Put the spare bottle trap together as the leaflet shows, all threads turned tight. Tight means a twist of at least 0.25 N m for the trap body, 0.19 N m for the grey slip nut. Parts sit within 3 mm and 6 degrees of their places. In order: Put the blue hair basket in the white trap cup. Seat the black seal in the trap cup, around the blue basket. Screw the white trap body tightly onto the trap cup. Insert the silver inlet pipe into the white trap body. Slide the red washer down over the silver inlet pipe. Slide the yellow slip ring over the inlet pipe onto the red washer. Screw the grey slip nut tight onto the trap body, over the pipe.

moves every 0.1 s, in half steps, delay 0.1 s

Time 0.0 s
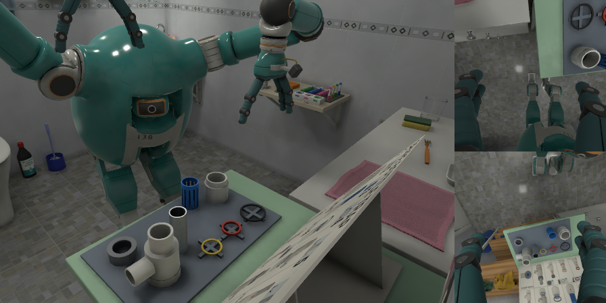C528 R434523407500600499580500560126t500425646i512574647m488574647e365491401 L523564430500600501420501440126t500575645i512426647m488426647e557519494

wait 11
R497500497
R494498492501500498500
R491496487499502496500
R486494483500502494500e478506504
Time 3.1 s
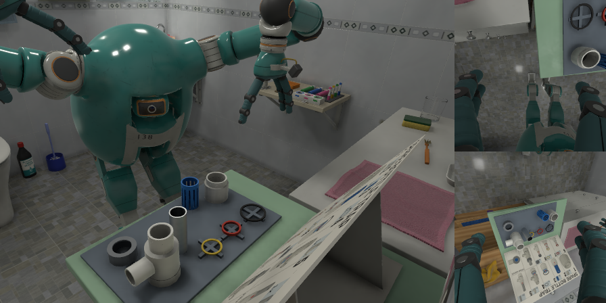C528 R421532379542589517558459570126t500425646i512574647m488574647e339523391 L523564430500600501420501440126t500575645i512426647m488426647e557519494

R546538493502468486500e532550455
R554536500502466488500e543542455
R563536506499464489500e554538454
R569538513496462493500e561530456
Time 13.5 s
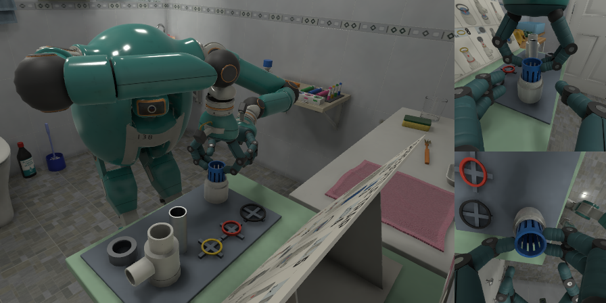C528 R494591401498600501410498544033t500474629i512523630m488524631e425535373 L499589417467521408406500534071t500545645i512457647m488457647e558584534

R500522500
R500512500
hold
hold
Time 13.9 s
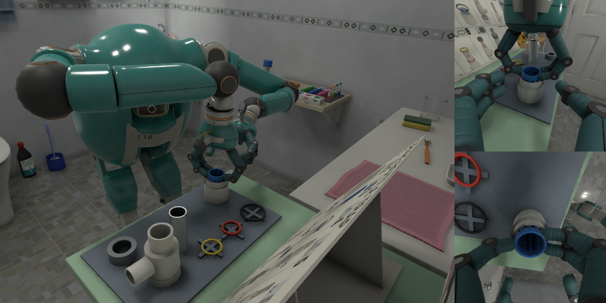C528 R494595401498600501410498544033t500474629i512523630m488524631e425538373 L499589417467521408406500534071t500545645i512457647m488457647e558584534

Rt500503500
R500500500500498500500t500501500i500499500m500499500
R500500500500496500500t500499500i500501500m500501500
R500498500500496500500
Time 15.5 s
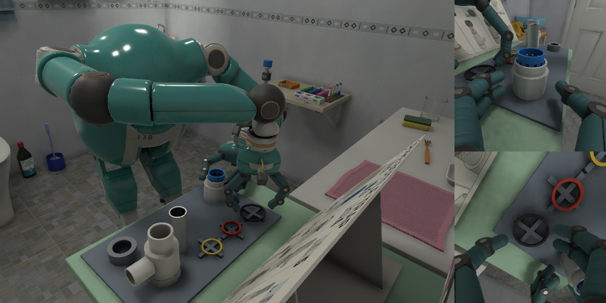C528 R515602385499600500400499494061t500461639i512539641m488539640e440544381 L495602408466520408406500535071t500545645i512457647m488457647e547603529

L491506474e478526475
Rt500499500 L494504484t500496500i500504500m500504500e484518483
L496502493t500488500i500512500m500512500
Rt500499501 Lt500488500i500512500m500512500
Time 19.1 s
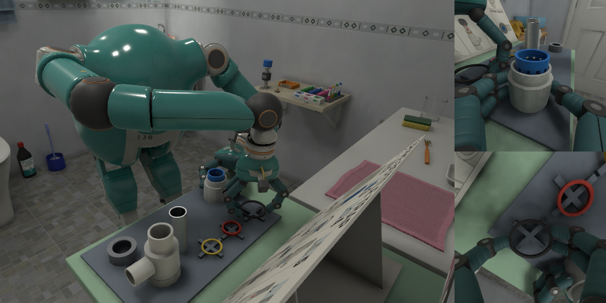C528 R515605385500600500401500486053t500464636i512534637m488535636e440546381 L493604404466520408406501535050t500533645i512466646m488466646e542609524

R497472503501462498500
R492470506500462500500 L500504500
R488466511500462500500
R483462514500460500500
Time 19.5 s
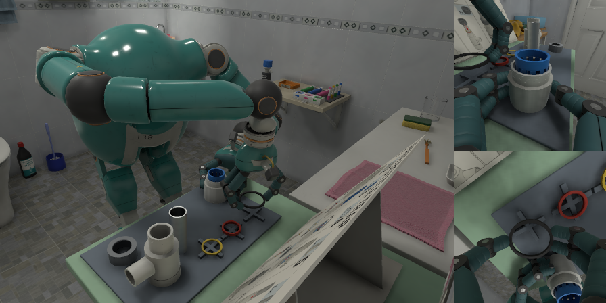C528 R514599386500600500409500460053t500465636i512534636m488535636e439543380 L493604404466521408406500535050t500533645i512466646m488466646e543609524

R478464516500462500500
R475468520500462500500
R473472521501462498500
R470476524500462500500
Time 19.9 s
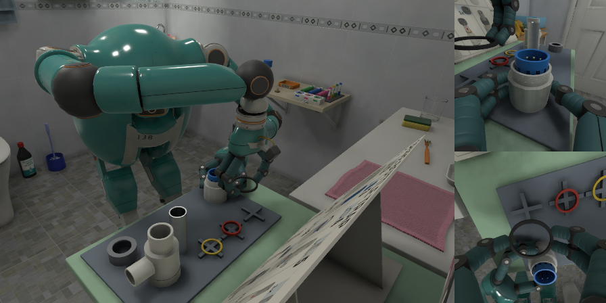C528 R510592390500600500422500438053t500465636i512534636m488535636e436539378 L493604404466520408406500535050t500533645i512466646m488466646e542609524

R467480526500460500500
R467484527500460500500e476486489
R467490527500462500500
R467494526500462500500
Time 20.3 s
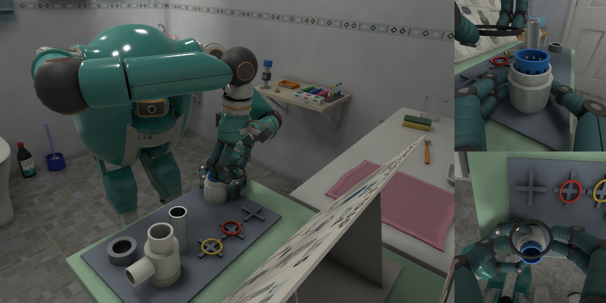C528 R502587396500600499446500416053t500465636i512534636m488535636e430537376 L493604404466521408406500535050t500533645i512466646m488466646e542609524

R470500524502462501500
R473504521502462501500
R478508518500462500500
R483512514500462500500
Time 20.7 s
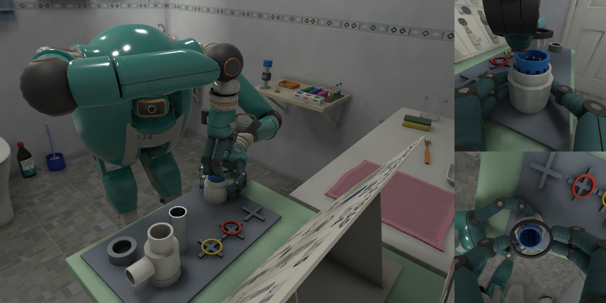C528 R496587401500600500473500404053t500465636i512534636m488535636e426537374 L493604404466521408406500535050t500533645i512466646m488466646e542609524

R491514508500462500500
R497514503500464500500
R499510502501472498500
R499506502500480500500
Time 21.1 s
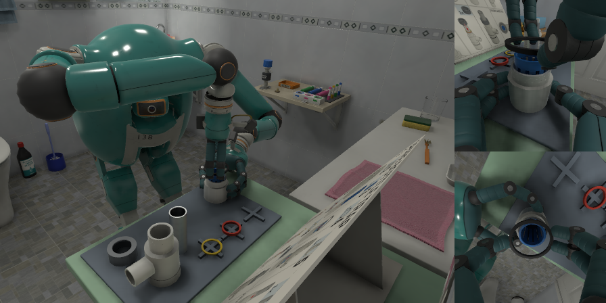C528 R494590402500600500500500400053t500465636i512534636m488535636e425539373 L493604404466521408406500535050t500533645i512466646m488466646e542609524

R498504499500490500500
hold
hold
hold
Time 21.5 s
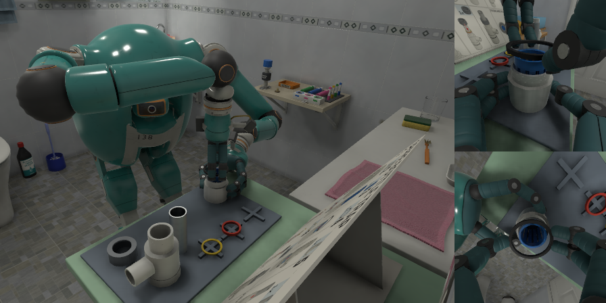C528 R494591402500600500507500400053t500465636i512534636m488535636e424539372 L493604404466521408406500535050t500533645i512466646m488466646e542609524

R502502499499500502500
R502506499498500501500
R502508499496500501500
R502510499
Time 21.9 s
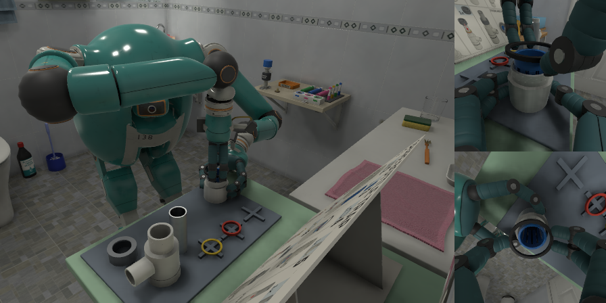C528 R494592402499600499507499400053t500465636i512534636m488535636e425540373 L493604404466521408406500535050t500533645i512466646m488466646e542609524

R502512499498500501500
R501514498
R500514500
R500512500
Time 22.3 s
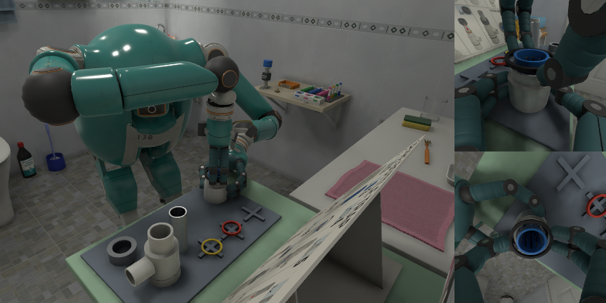C528 R494594402499600497507497400053t500465636i512534636m488535636e426540373 L493604404466521408406500535050t500533645i512466646m488466646e542609524

R500510500
R500508500
hold
hold
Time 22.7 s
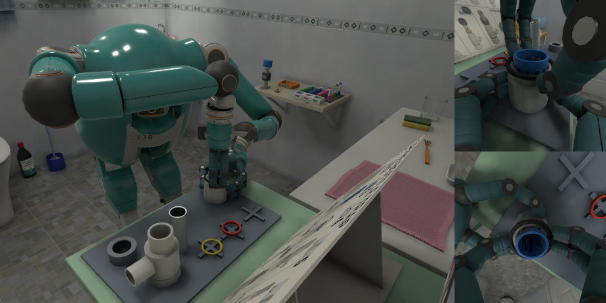C528 R494596402499600497507497400053t500465635i512534636m488535636e426542373 L493604404466521408406500535050t500533645i512466646m488466646e542609524

hold
R501502498500502500500t500503499i500498499m500497499
R501500498t500501500i500499500m500499500
R500498500500500500500t500499501i500501501m500501501
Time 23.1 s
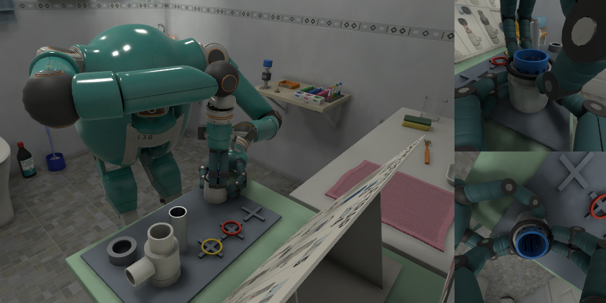C528 R494596402499600497506497400053t500465635i512534636m488535636e426542373 L493604404466521408406500535050t500533645i512466646m488466646e542609524

R500496500502498501500t500499503i500502504m500502504
R500494500502498499500t500498505i500503505m500503505
R499488498505500497500t500498504
R499484498t500500498i500499496m500498496
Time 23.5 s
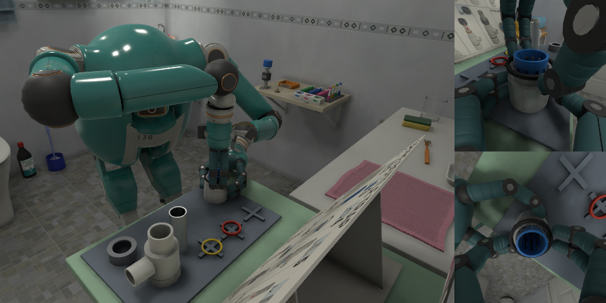C528 R494595402499600498507498400058t500462639i512537640m488538640e426541373 L493604404466521408406500535050t500533645i512466646m488466646e542609524

R501488498t500502495i500500499m500499499
R500492500t500505494i500498499m500497499
Rt500500499i500501500m500501500
Rt500501500i500498499m500498499
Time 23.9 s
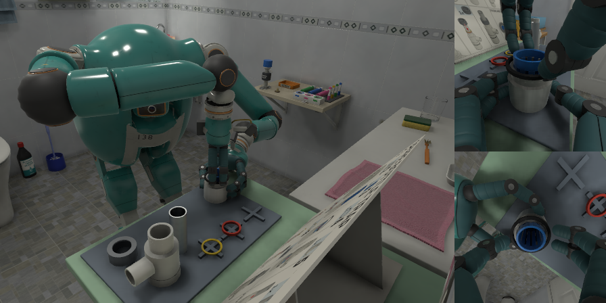C528 R494593402500600500507500400054t500465635i512537639m488536639e425541372 L493604404466521408406500535050t500533645i512466646m488466646e542609524

Rt500498501i500498496m500499496
Rt500502494i500496493m500497493
Rt500502494i500497493m500497493
Rt500503495i500498496m500497496
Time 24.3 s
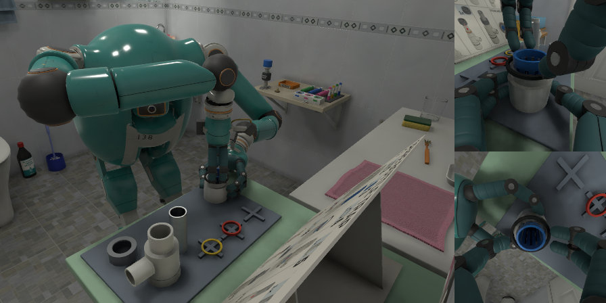C528 R494593402500600500506500400052t500465635i512534635m488534635e425541372 L493604404466521408406500535050t500533645i512466646m488466646e542609524

Rt500500503i500500501m500499501
Rt500498502i500500499m500499499
Rt500500501i500500499m500500499
Rt500502500i500497498m500498498
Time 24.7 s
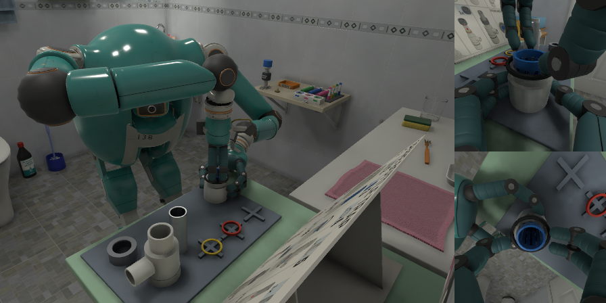C528 R494593402500600500507500400049t500465632i512532632m488531631e425541372 L493604404466521408406500535050t500533645i512466646m488466646e542609524

Rt500502498i500501500m500500499
Rt500501498i500499500
Ri500501500m500501500
hold
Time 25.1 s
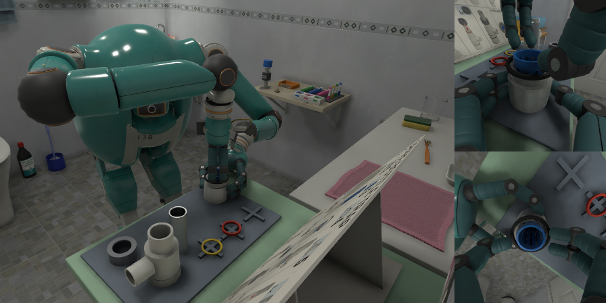C528 R494593402500600500507500400047t500467630i512531631m488531630e425541372 L493604404466521408406500535050t500533645i512466646m488466646e542609524

hold
R500504500
R500510500
R500514500
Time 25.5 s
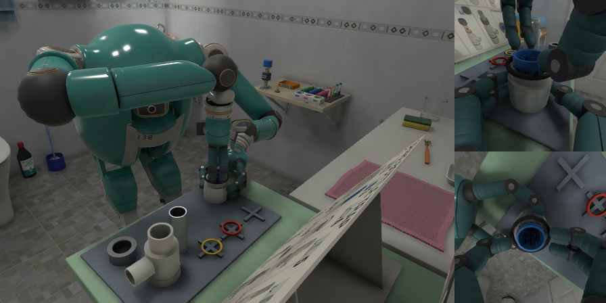C528 R494593402500600500507500400047t500467630i512532631m488531630e425541372 L493604404466521408406500535050t500533645i512466646m488466646e542609524

R501514498
R500514500
R500516500
R500518500
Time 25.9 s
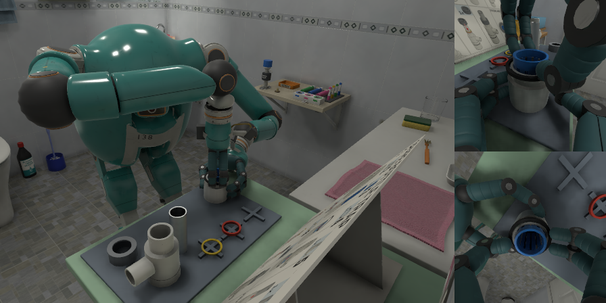C528 R494595402500600500507500400047t500468629i512532630m488532630e425542372 L493604404466521408406500535050t500533645i512466646m488466646e542609524

R500518500i500500501m500500501
R500518500
R500518500
R500516500
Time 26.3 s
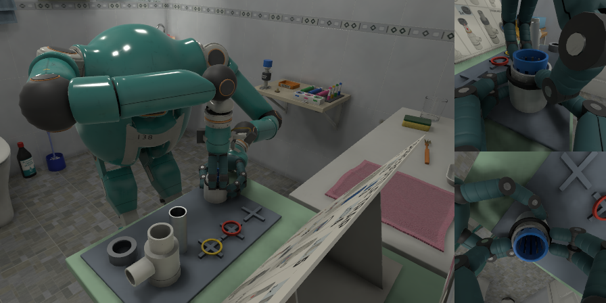C528 R494598402500600500507500400047t500468629i512532630m488532630e425543372 L493604404466521408406500535050t500533645i512466646m488466646e542609524

R500518500
R500522500
R500522500m500500502
R499524502i500500502
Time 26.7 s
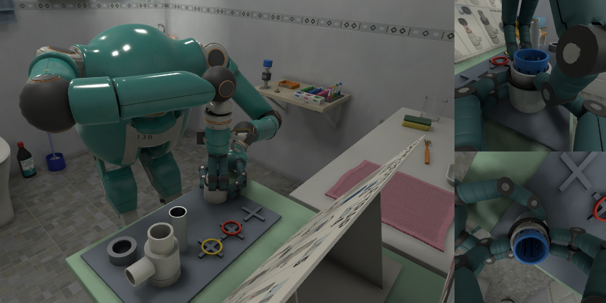C528 R494598402501600499506499400047t500467629i512531629m488531629e425544372 L493604404466521408406500534050t500533645i512466646m488466646e542609524

hold
R499526502t500500502m500501503
Ri500501503
Rm500501504
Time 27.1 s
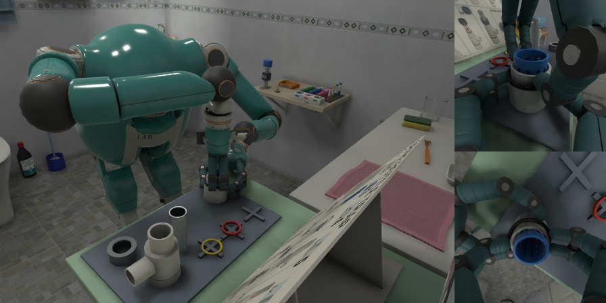C528 R494598402501600498506498400047t500467629i512531629m488531629e425544372 L493604404466521408406500534050t500533645i512466646m488466646e542609524

hold
hold
R500502500t500499502i500502503m500502504
R499476498504496501500
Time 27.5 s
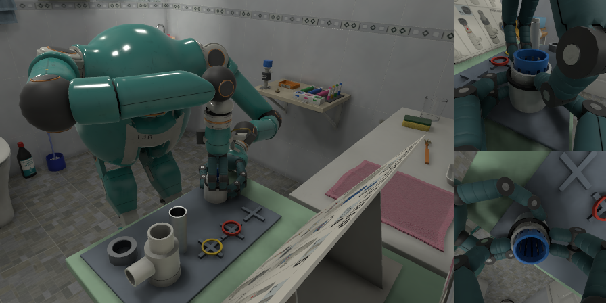C528 R494598402501600498506498400047t500467629i512531630m488531630e425544372 L493604404466521408406500534050t500533645i512466646m488466646e542609524

R495444488504486501500i500502503m500502503
R491422474502474499500t500500499i500500499m500500499
R483426453501466498500i500499498m500499498
R477436432500464500500
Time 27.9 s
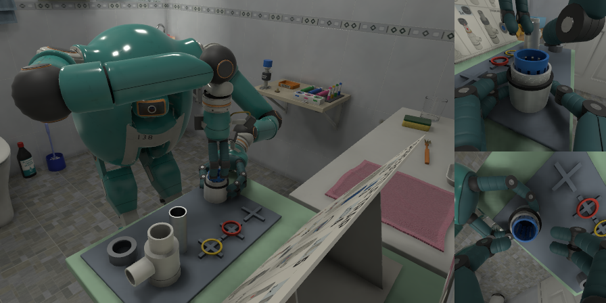C528 R493586398500600500520500402049t500467630i512533632m488533633e423539372 L493604404466521408406500535050t500533645i512466646m488466646e542609524

R470452420500464500500
R468464413498462499500m500500499 Lt500467489
R467474409498462499500
R466480406500462500500
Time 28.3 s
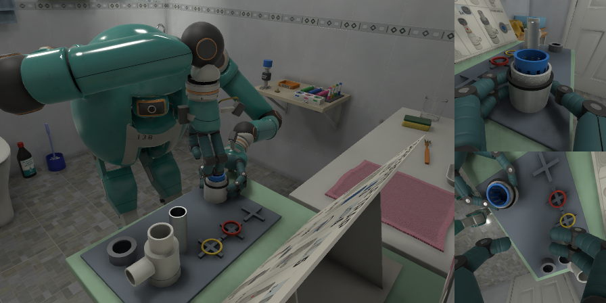C528 R486576381500600500546500411048t500467630i512532631m488532631e414535369 L493604404466521408406500535050t500533645i512466646m488466646e542609524

R466490406500462500500
R466496406498462499500
R466504406498462499500e470498495
R465514408498462499500
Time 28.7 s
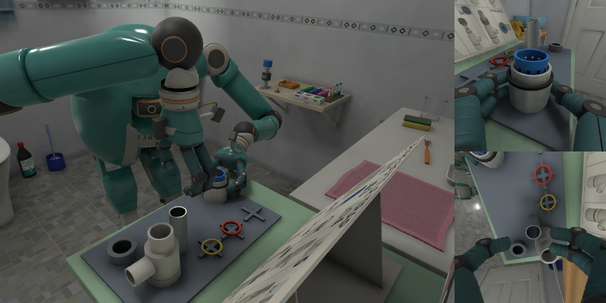C528 R479574360500600501569500427049t500467630i512532631m488532631e407535368 L493604404466521408406500535050t500534645i512466646m488466646e542609524

R469528415498462499500
R474542427498464499500
R483542453498468499500
R493534481498476499500
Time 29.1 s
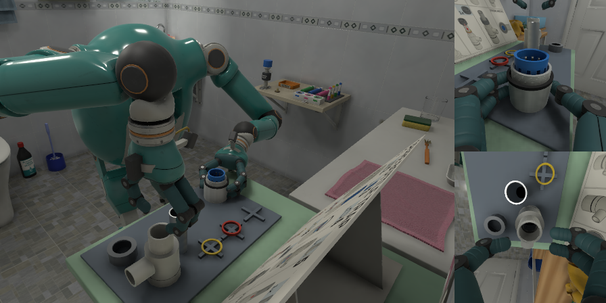C528 R473580343500600500585500448049t500467630i512532631m488532631e403537367 L493604404466521408406500535050t500534645i512466646m488466646e542609524

R499520498498486499500
hold
hold
hold
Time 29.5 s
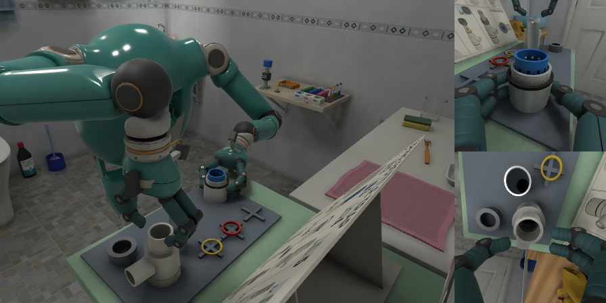C528 R472584342500600500590500456049t500467630i512532631m488532631e402539366 L493604404466521408406500535050t500534645i512466646m488466646e542609524

R501502502
R502504507
R501508511
R500512513
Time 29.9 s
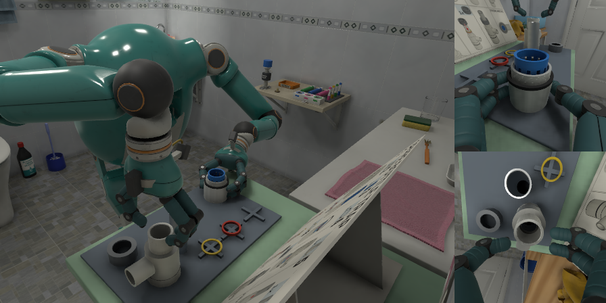C528 R472584343500600500590500456049t500467630i512532631m488532631e402539366 L493604404466521408406500535050t500534645i512466646m488466646e542609524

R501520511
R501526504
R500524500502502501500
R500518500t500504500i500496500m500496500
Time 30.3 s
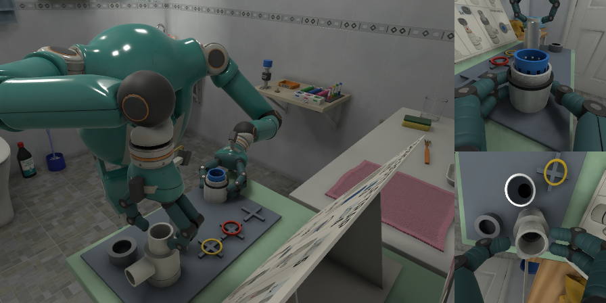C528 R472589345500600500590500456049t500467630i512532631m488532631e401541366 L493604404466521408406500535050t500534645i512466646m488466646e542609524

R500510500500502500500t500512500i500489500m500489500
Rt500502500i500498499m500498499
Rt500504500i500498500m500498500
R500500500500498500500t500500499i500499499m500499499
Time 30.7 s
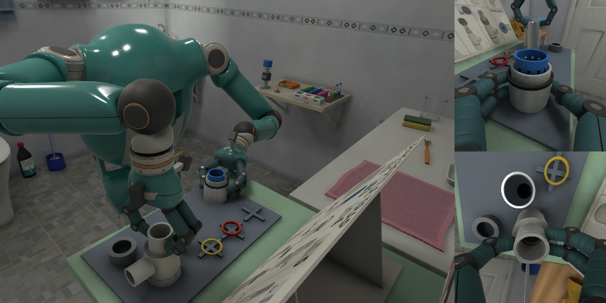C528 R472590345500600500589500455037t500472630i512527630m488527630e400542366 L493604404466521408406500535050t500534645i512466646m488466646e542609524

Rt500505498i500494499m500494499
Rt500508496i500491497m500491497
Rt500509496i500491497m500491497
Rt500510496
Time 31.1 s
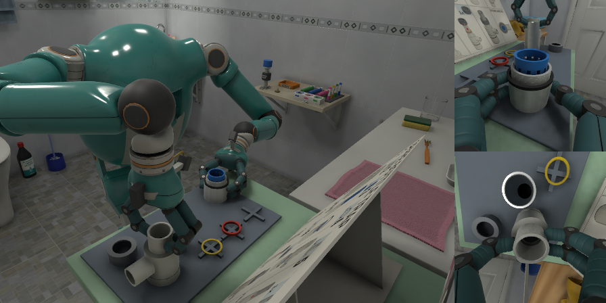C528 R472591345500600500590500456033t500474629i512524630m488525630e400542366 L493604404466521408406500535050t500534645i512466646m488466646e542609524

R500498500
R501488498m500492497
R501474498500498500500
R502452501500494500500
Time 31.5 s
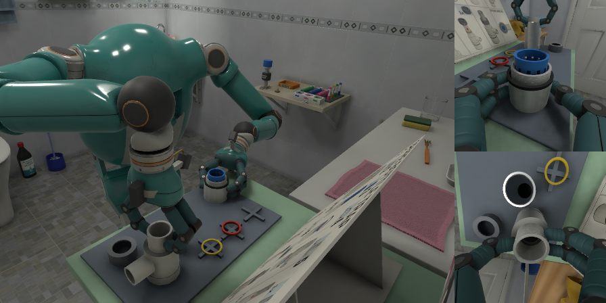C528 R472589345500600500590500456033t500475629i512524630m488525630e401542366 L493604404466521408406500535050t500534645i512466646m488466646e542609524

R502432501500490500500
R502416501500486500500
R503412505500484500500
R512424529500482500500e515456511
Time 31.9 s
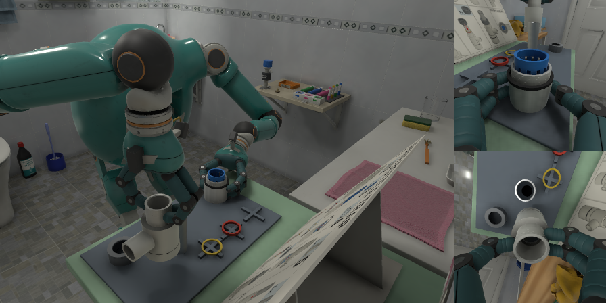C528 R473573345500600500593500463033t500475629i512524630m488525630e403536367 L493604404466521408406500535050t500534645i512466646m488466646e542609524

R521440556500482500500e518460510
R529460578499484502500e518474510
R535476590500484500500e525486508
R539492598500484500500e525494508
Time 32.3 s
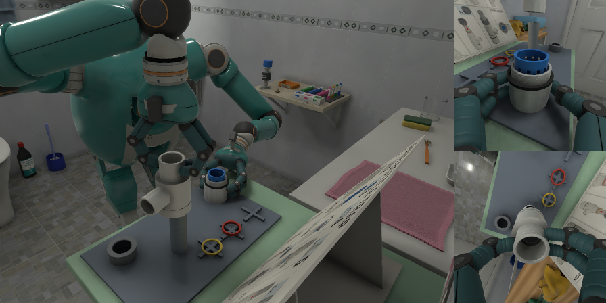C528 R477562358500600500597500475033t500475629i512524630m488525630e406528369 L493604404466521408406500535050t500534645i512466646m488466646e542609524

R537498599502484501500
R537504599502482501500
R537508597502482501500
R537514597502484499500
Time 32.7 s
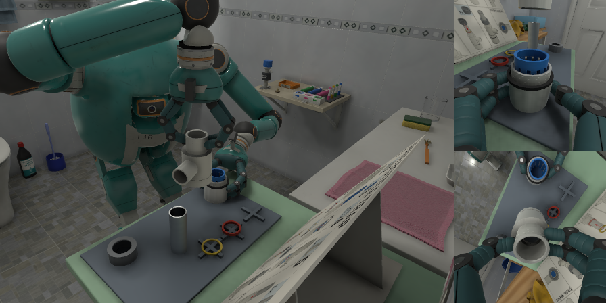C528 R485562380500600500599500488033t500475629i512524630m488525630e413527371 L493604404466521408406500535050t500534645i512466646m488466646e542609524

R537522593501484498500
R531530583500484500500
R524534566502484501500
R516532538502486501500
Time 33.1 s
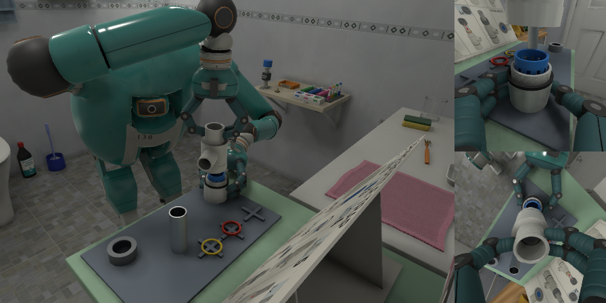C528 R493567399500600500600500500033t500475629i512524630m488525630e423529374 L493604404466521408406500535050t500534645i512466646m488466646e542609524

R506524514500490500500
R501514504501494498500
hold
hold
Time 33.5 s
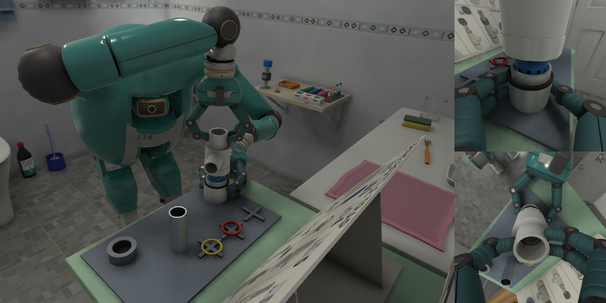C528 R494572402500600500600500507033t500475629i512524630m488525630e426532374 L493604404466521408406500535050t500534645i512466646m488466646e542609524

hold
R501502498
R501506498498500501500
R500510500496500501500e500496500
